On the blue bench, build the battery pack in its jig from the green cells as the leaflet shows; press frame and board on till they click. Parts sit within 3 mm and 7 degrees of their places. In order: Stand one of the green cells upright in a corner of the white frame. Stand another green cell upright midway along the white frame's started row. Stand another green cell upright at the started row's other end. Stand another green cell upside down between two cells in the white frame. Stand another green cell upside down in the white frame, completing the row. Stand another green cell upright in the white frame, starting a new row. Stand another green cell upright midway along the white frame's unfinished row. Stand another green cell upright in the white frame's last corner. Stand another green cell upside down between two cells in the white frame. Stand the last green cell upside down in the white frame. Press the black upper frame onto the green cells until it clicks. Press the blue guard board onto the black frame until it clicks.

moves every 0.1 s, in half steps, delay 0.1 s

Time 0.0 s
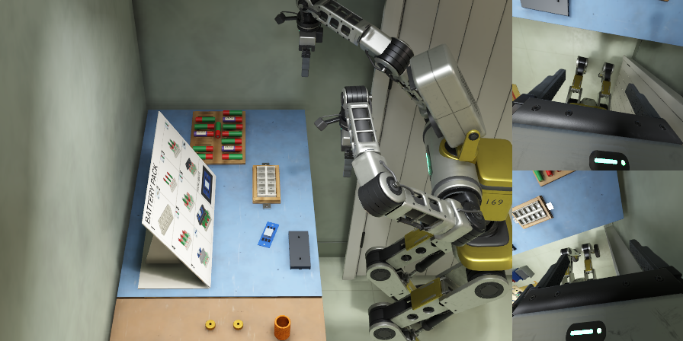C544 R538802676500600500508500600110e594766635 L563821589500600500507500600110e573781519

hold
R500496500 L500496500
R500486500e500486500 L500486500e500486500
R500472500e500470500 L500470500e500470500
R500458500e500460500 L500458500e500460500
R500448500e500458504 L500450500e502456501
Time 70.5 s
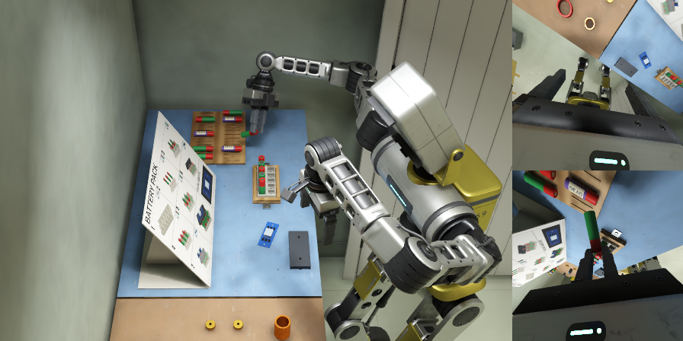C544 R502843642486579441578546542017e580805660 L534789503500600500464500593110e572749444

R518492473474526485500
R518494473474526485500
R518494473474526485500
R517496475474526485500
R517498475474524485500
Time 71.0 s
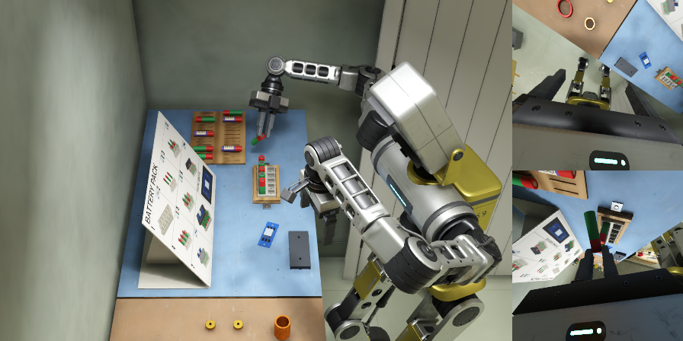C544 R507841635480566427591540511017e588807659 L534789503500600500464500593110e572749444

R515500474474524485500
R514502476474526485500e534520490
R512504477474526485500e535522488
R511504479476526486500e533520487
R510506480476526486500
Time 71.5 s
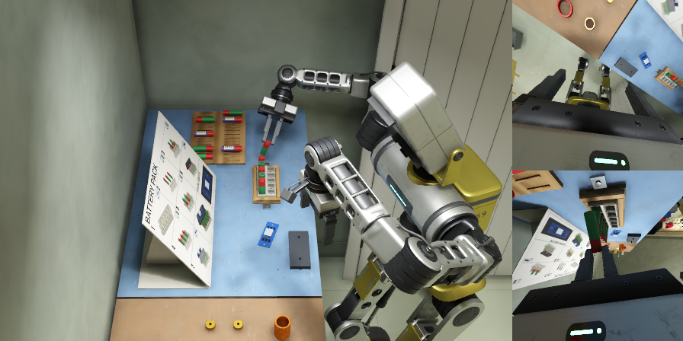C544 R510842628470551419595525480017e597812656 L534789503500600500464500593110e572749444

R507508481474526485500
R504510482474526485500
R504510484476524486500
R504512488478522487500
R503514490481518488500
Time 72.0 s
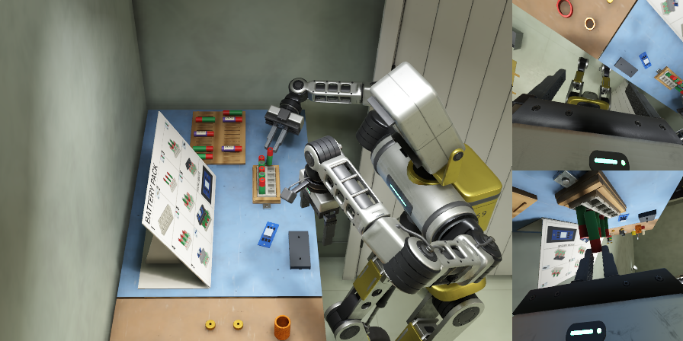C544 R512844624457537418589505455017e605816652 L534789503500600500464500593110e572749444

R500508496489510495500
hold
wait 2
R502502501
R502508501
R500512500
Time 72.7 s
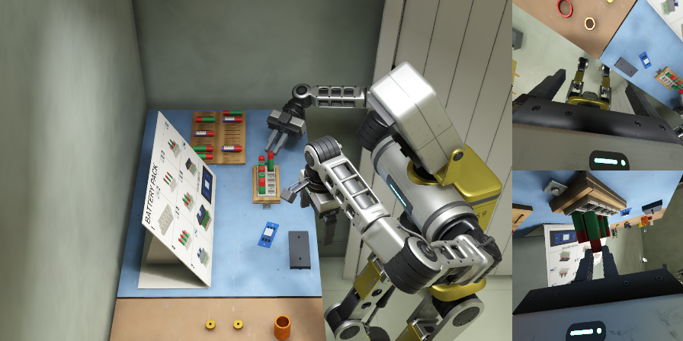C544 R512846623454534418587500451017e607817651 L534789503500600500464500593110e572749444

R500512500
R500510500
R500510500
R500512500
R500512500
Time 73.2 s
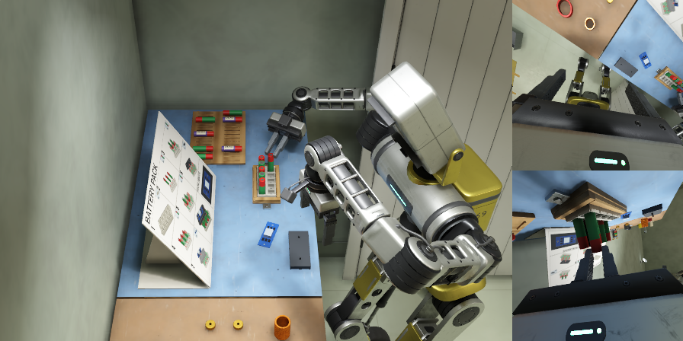C544 R512849623454534418587500451017e606818651 L534789503500600500464500593110e572749444

R500510500
hold
hold
R500500500501500498510
R500500500500500500506
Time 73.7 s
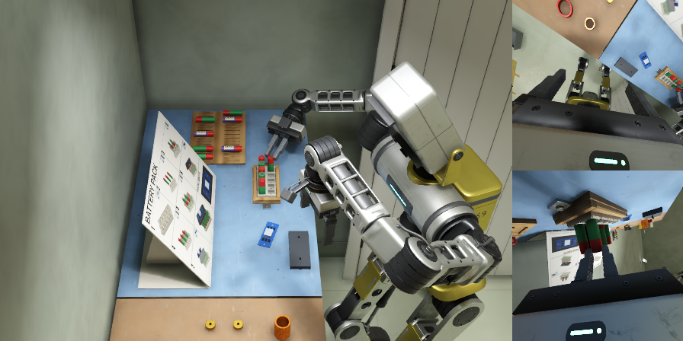C544 R512851623454534418587500451017e606818651 L534789503500600500464500593110e572749444

R500500500500500500500
hold
hold
R500492500
R500484500
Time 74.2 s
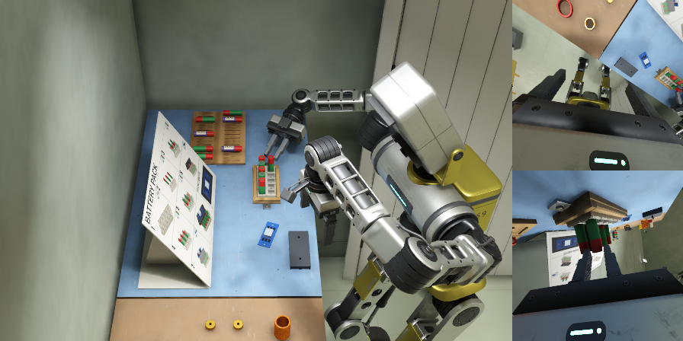C544 R512850623454534418587500451023e606818651 L534789503500600500464500593110e572749444

R497478501507494504500
R495478502513486509500
R489478504521480512500
R486480506524476514504e463490515
R484482505526474515500
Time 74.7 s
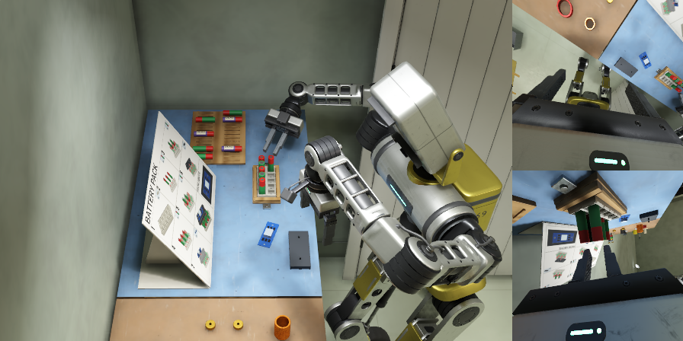C544 R510845624460541418592511462023e601814654 L534789503500600500464500593110e572749444

R481484506526474515500
R478488509526474515500
R475490510526474515500
R473492509524474514500
R473494509524474514500
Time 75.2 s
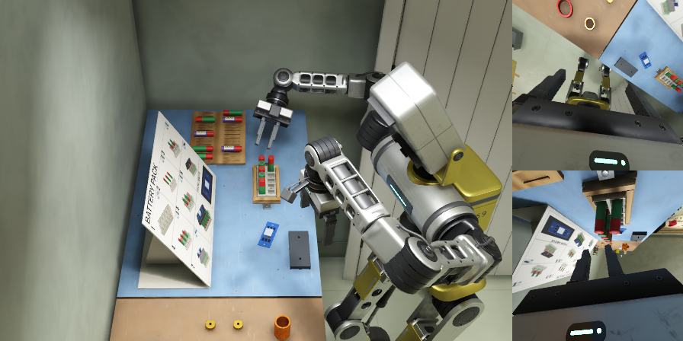C544 R504841626475557422594532493027e589809658 L534789503500600500464500593110e572749444

R470498510526474515500
R470500512526474515500
R467502513525474517500
R467504513525476517500
R467506513526476515500
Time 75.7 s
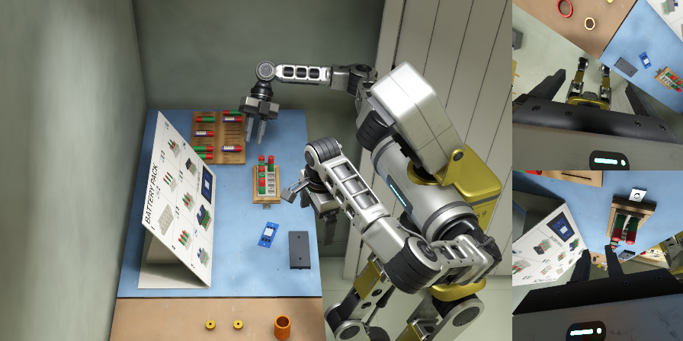C544 R496841629483570431588543522027e576804660 L534789503500600500464500593110e572749444

R467508513526474515500
R467510513526474515500
R467510513526476515500
R465512512526476515500
R465512512526474515500
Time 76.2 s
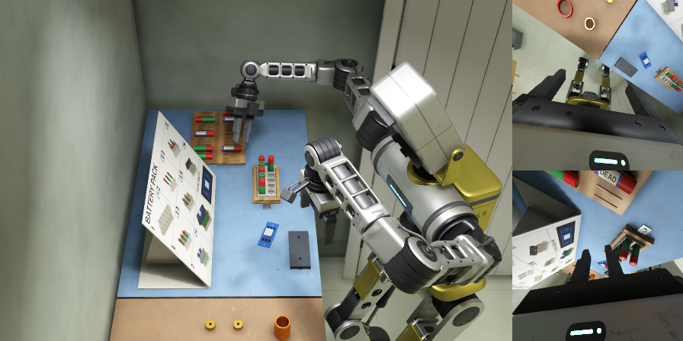C544 R487843633486583446573545552027e566799659 L534789503500600500464500593110e572749444

R467514513526474515500
R469516513526474515500
R470516512526474515500
R470516512526476515500
R470518512525476517500
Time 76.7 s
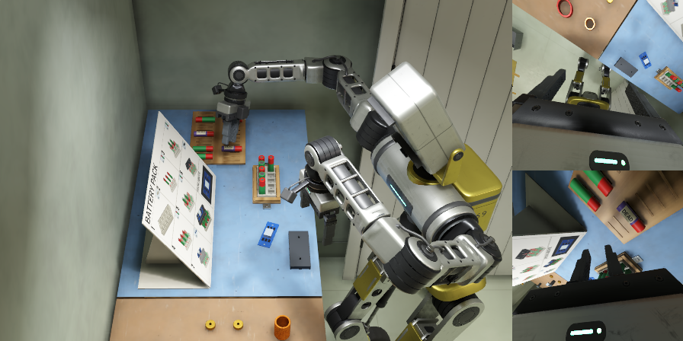C544 R478847636485592464550538578027e558795657 L534789503500600500464500593110e572749444

R472518511525474517500
R475516510526474515500
R478518509526474515500
R479518507526474515500
R479518505526476515500
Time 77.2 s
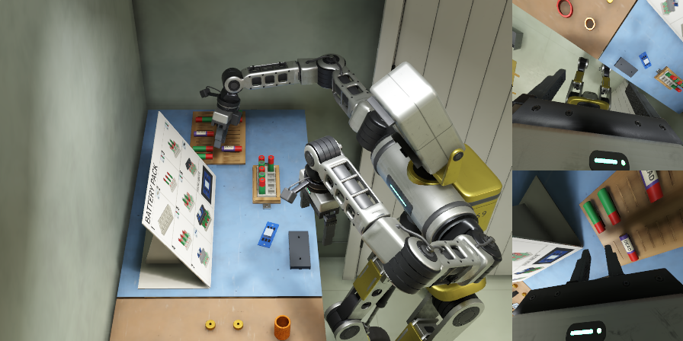C544 R471853639477596484522521595027e555794656 L534789503500600500464500593110e572749444

R484518505526476515500
R487518504523474516500
R489516504521478515500
R494516504519482512500
R496510503511488505500
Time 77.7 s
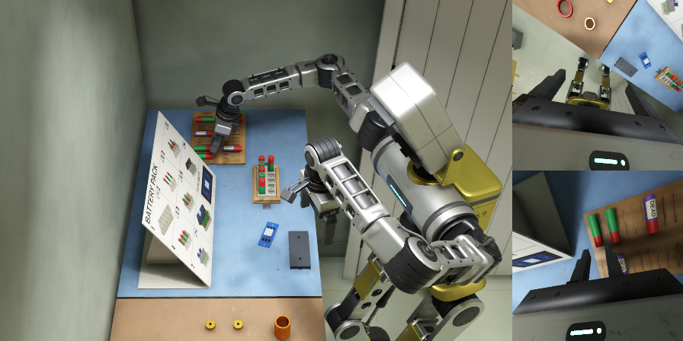C544 R467857640467594497501503600027e555794656 L534789503500600500464500593110e572749444

R499504502504496502500
hold
hold
R500520500
R500538500
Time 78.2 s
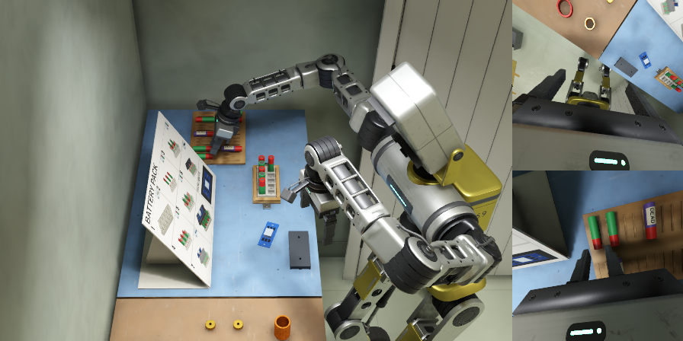C544 R467858640465594499498500600027e555794656 L534789503500600500464500593110e572749444

R498540499
R500530500
R500518500
R500508500
hold
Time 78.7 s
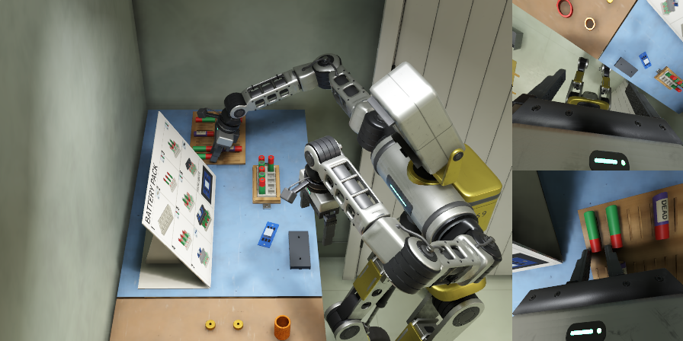C544 R467866640466594499498500600027e553794656 L534789503500600500464500593110e572749444

hold
R500500500500502500486
hold
R500502500500500500500
hold
R501496498496504498500
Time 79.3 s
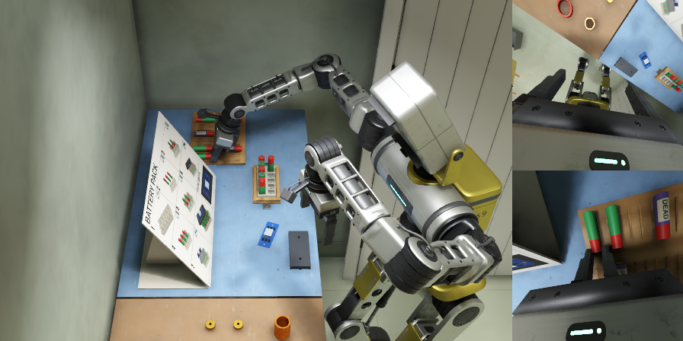C544 R467866640465594499498500600017e553794656 L534789503500600500464500593110e572749444

R503490499490510493500
R504480497483518489500
R507474495478522487500
R512468490474524485500
R518466487474526485500
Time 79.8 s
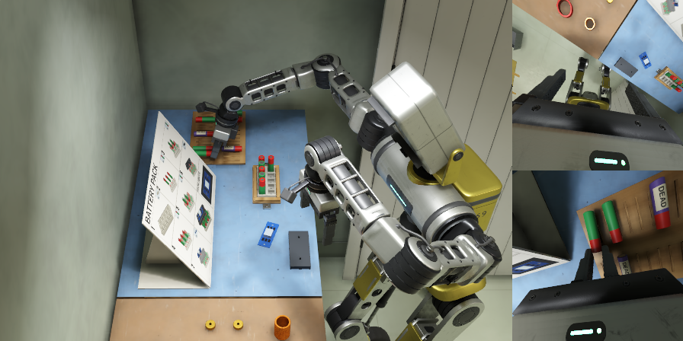C544 R469861639474596489515516598017e553794655 L534789503500600500464500593110e572749444

R523464485474526485500
R530462484474526485500e518512504
R534460481474526485500e524514505
R538462478474526485500e525514508
R539460475474526485500e530512508
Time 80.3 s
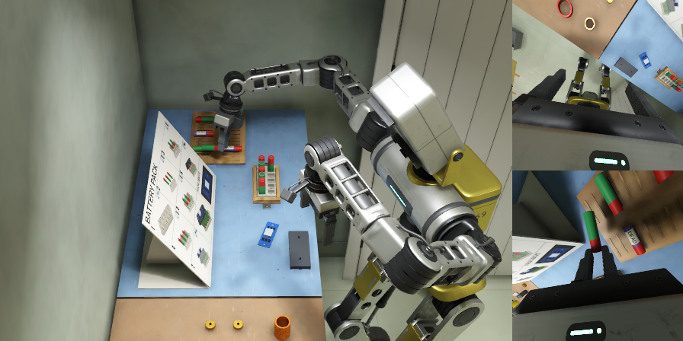C544 R478850633483594469544535582017e558796657 L534789503500600500464500593110e572749444

R543462477474526485500e530516508
R544460475474524485500e532518507
R546462474474524485500
R547464472474526485500
R547466472474526485500
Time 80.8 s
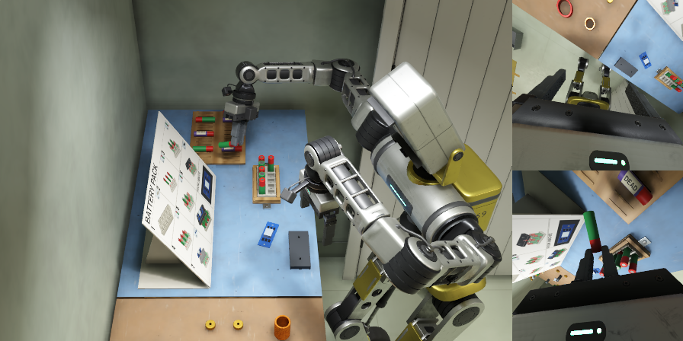C544 R489840627486587453565544562017e568801659 L534789503500600500464500593110e572749444

R547468472474524485500
R547470472474524485500
R546472474475526483500
R544476475475526483500e547528496
R543480477472524484500
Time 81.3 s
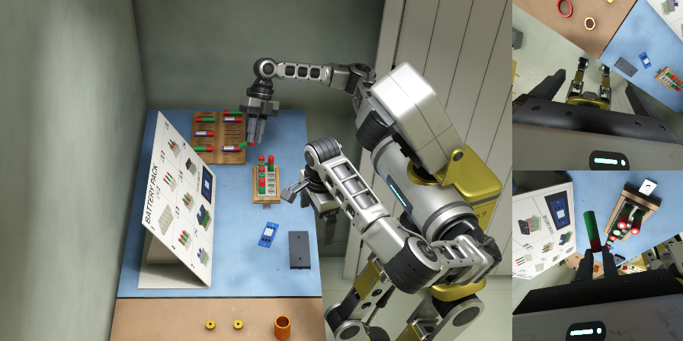C544 R502833620484576437583544533017e580807659 L534789503500600500464500593110e572749444

R541484476471524486500
R536488478474526485500
R533494478474526485500
R529500481474526485500
R523506485474526485500
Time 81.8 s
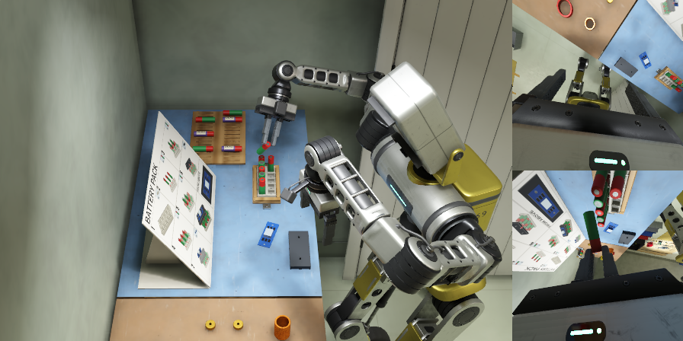C544 R511830614477561424593536501017e594812657 L534789503500600500464500593110e572749444

R518512487474524485500e542522483
R514520489474524485500e538524481
R506526492476526486500e534522481
R500532496476526486500e531520482
R495536497474524485500e527510487
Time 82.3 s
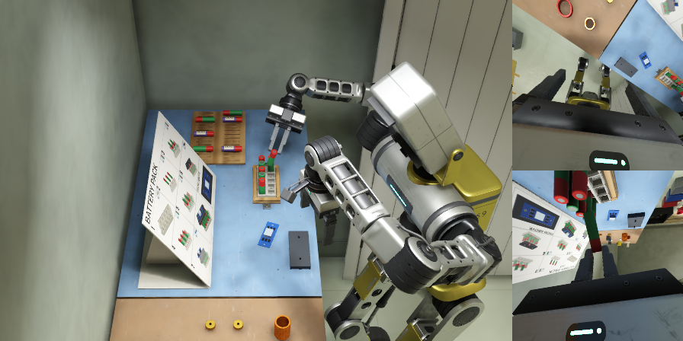C544 R514836611466546418594519471017e605818652 L534789503500600500464500593110e572749444

R493540501474526485500e521496493
R493540501479524485500e518492496
R492536503481520488500e512492499
R493526501487514491500e504492502
Re504494502
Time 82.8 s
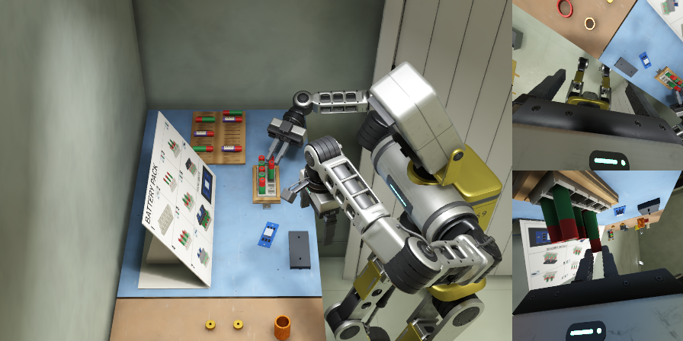C544 R512846611454534418587500451017e608817651 L534789503500600500464500593110e572750444

R500502500498502499500
hold
hold
R499502502
R499506502
R500510500
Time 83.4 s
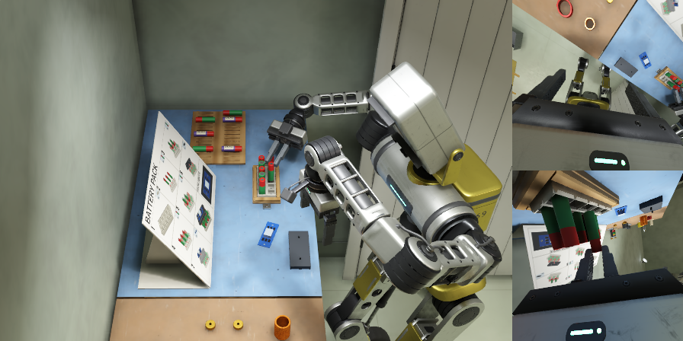C544 R512846611454534418587500451017e608817651 L534789503500600500464500593110e572749444

R500512500
R500512500
R500510500
R500510500
R500512500
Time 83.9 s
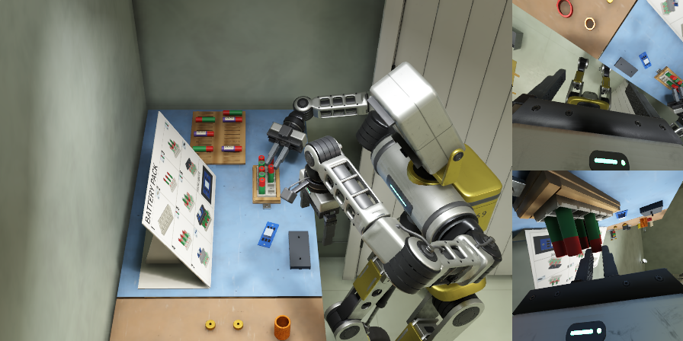C544 R512849611454534418587500451017e608818650 L534789503500600500464500593110e572749444

R500510500
hold
hold
R500500500500500500510
R500500500500500500506
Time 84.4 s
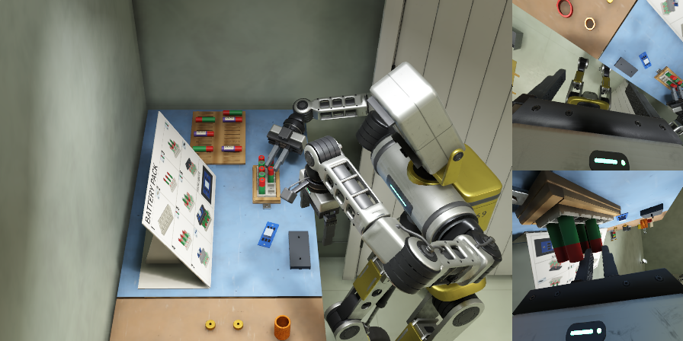C544 R512850611454534418587500451019e608818650 L534789503500600500464500593110e572749444

hold
R500494500
R499486502502500501500
R498480504507494504500
R496478504513488506500
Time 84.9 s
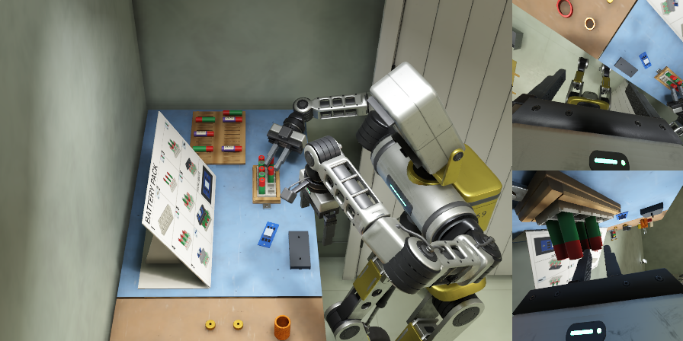C544 R512849612454535418587501451023e608817651 L534789503500600500464500593110e572749444

R490478506519480512500
R487478512522476513504
R484482514526474515500
R481484515526474515500
R479488519526474515500
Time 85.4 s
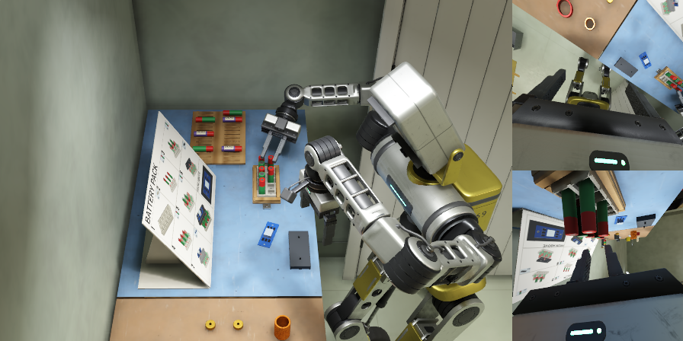C544 R509843614466546418594519472027e598812656 L534789503500600500464500593110e572749444

R477488520526474515500
R474490521526476515500
R473494522526476515500e454490508
R472498524526474515500
R470498525526474515500
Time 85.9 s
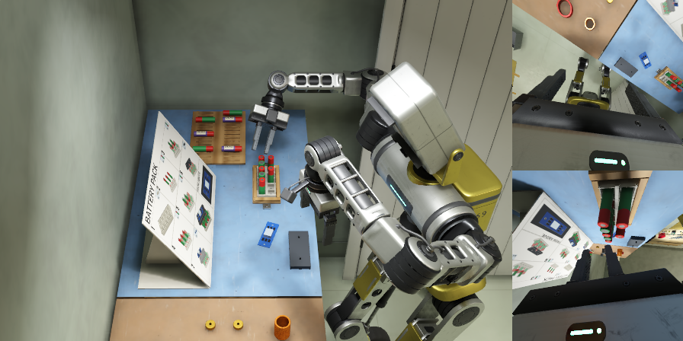C544 R501841621478563426593537505027e585808659 L534789503500600500464500593110e572749444

R467500526526474515500
R467504526526474515500
R466506528526476515500
R466508528526476515500
R466510528526474515500
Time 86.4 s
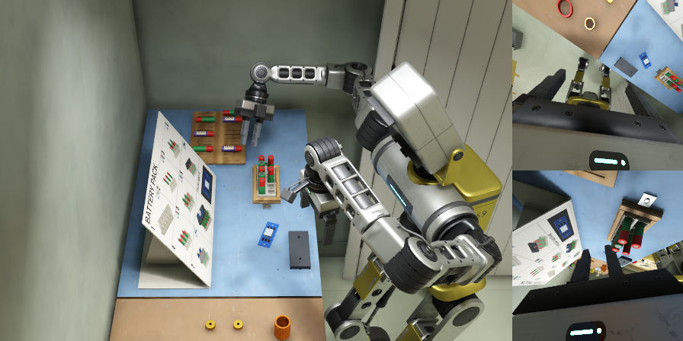C544 R493841627484576437583545533027e573802660 L534789503500600500464500593110e572749444

R465510530526474515500
R465512530526476515500
R466514528526476515500
R466516528526474515500
R466516528526474515500
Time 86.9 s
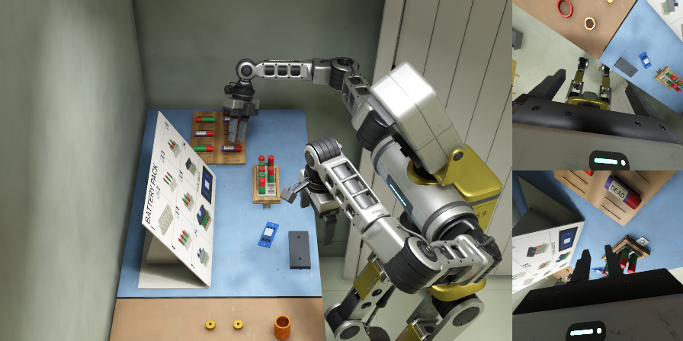C544 R484845635486587453565544562027e563797658 L534789503500600500464500593110e572749444

R469516527526476515500
R470516525526476515500
R470516525526474515500
R471518523526474515500
R473520522526476515500
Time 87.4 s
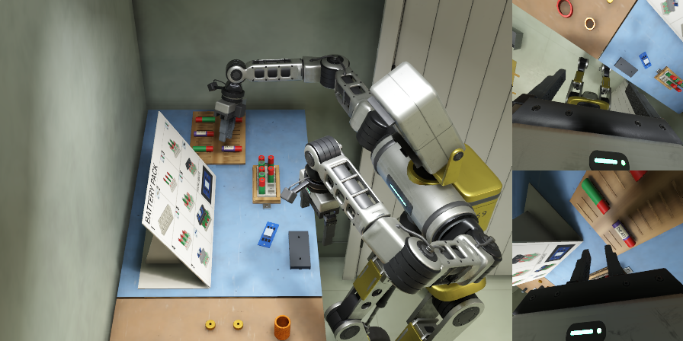C544 R475849642483594471542533584027e557795657 L534789503500600500464500593110e572749444

R476518521526476515500
R478518518528474516500
R479518514528474516500
R482518513526474515500
R487518513524476514500
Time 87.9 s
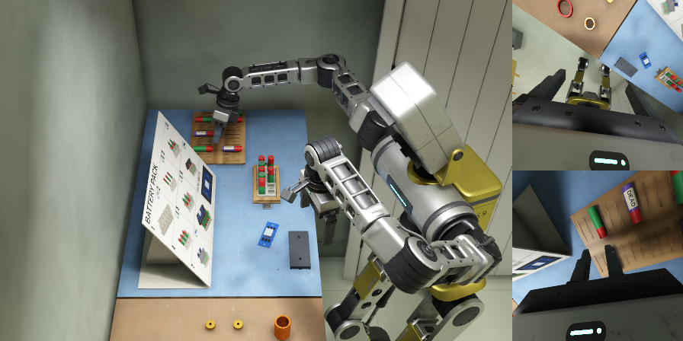C544 R469854647474596490516515598027e555794656 L534789503500600500464500593110e572749444

R491518509522478513500
R493518505519482512500
R496512503510490507500
hold
hold
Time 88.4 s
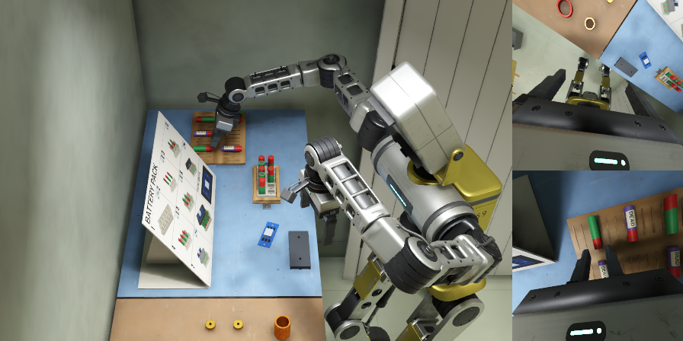C544 R467858649465594500500500600027e557795657 L534789503500600500464500593110e572749444

hold
R499518502500498500500
R497536501500496500500
R497540501
R500530500
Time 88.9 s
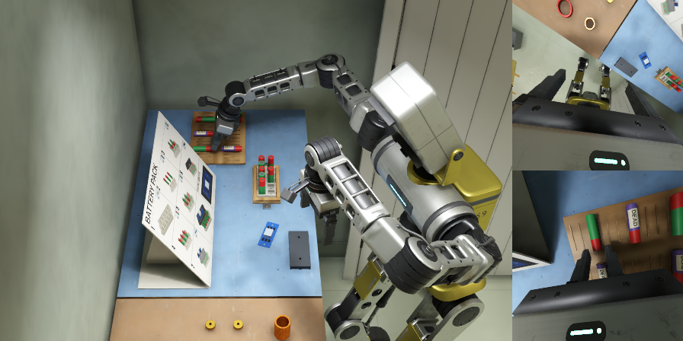C544 R467864649466594499498500600027e555794656 L534789503500600500464500593110e572749444

R500518500
R500508500
hold
hold
R500500500500500500486
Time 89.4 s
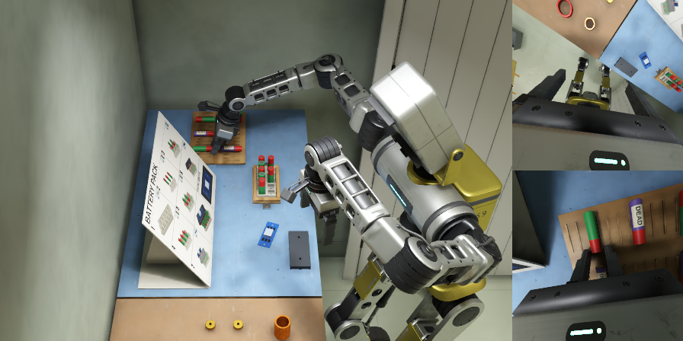C544 R467867649465594499498500600027e555794656 L534789503500600500464500593110e572749444

hold
hold
hold
R501496498497504496500
R501488498490510493500
R503480495483518489500
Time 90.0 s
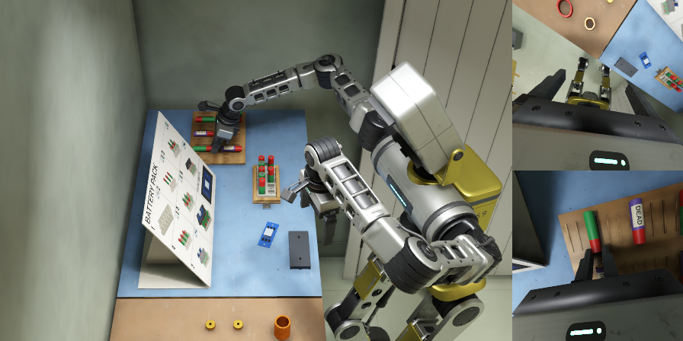C544 R467866649467594498500502600017e554794656 L534789503500600500464500593110e572749444

R508474493478522487500
R513468487474524485500
R518466482474526485500
R522464478474526485500
R529462474474526485500e518510504
